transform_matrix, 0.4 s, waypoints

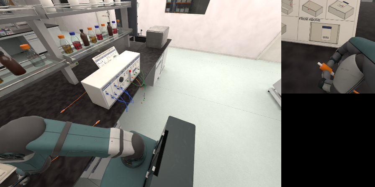R 574 357 849, 9 62 -78, 99 -15 0, 1, tips 18 35 106, 19 56 107, 7 45 63. Base. Head -66 46. Camera -27 100 1559, 29 -64 -72, -91 -41 0
matrix: 0.114 0.989 0.095 0.574 0.767 -0.148 0.625 0.357 0.632 0.002 -0.775 0.849; gripper: 0.001; thumb: 0.018 0.035 0.106; index: 0.019 0.056 0.107; middle: 0.007 0.045 0.063
base: 0.000 0.000 0.000
head: -1.149 0.798

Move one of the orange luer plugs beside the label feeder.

matrix: 0.093 0.993 0.075 0.580 0.763 -0.120 0.635 0.388 0.639 -0.002 -0.769 0.807; gripper: 0.000; thumb: 0.020 0.044 0.102; index: 0.021 0.046 0.101
head: -1.147 0.798
